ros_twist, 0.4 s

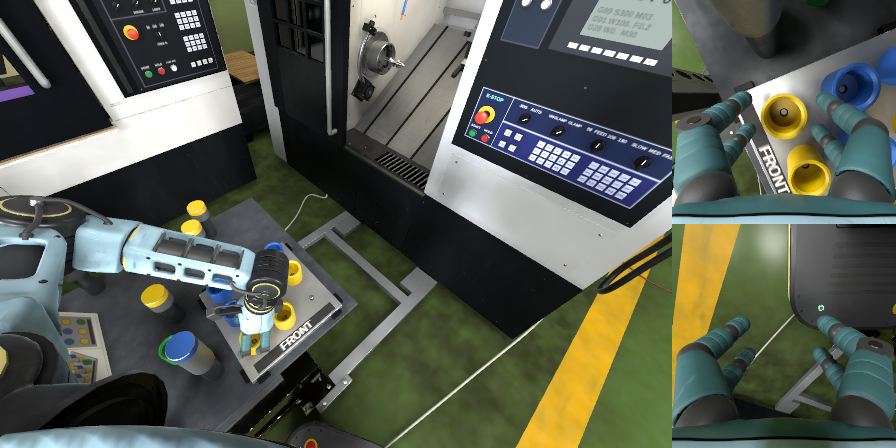R 87 -234 509, 0 0 -100, 0 100 0, 63, tips 19 -40 131, 19 40 131, -19 40 131, -19 -40 131. L 273 272 896, -23 30 -93, 80 60 0, 60, tips 19 38 131, 19 -38 131, -19 -39 131, -19 38 131. Base. Head 17 49. Camera 127 24 1509, 63 19 -75, 30 -96 0

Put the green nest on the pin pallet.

right_twist: {linear: {x: 0.000, y: 0.000, z: 0.000}, angular: {x: 0.00, y: 0.00, z: 0.00}}
right_gripper: {position: 0.063}
right_thumb: {thumb_x: 0.000, thumb_y: 0.000, thumb_z: 0.000}
right_index: {index_x: 0.000, index_y: 0.000, index_z: 0.000}
right_middle: {middle_x: 0.000, middle_y: 0.000, middle_z: 0.000}
right_ring: {ring_x: 0.000, ring_y: 0.000, ring_z: 0.000}
left_twist: {linear: {x: 0.001, y: 0.000, z: 0.232}, angular: {x: 0.00, y: 0.01, z: 0.00}}
left_gripper: {position: 0.060}
left_thumb: {thumb_x: 0.000, thumb_y: 0.000, thumb_z: 0.000}
left_index: {index_x: 0.000, index_y: 0.000, index_z: 0.000}
left_middle: {middle_x: 0.000, middle_y: 0.000, middle_z: 0.000}
left_ring: {ring_x: 0.000, ring_y: 0.000, ring_z: 0.000}
cmd_vel: {linear: {x: 0.000, y: 0.000}, angular: {z: 0.000}}
head: {pan: 0.00, tilt: 0.00}
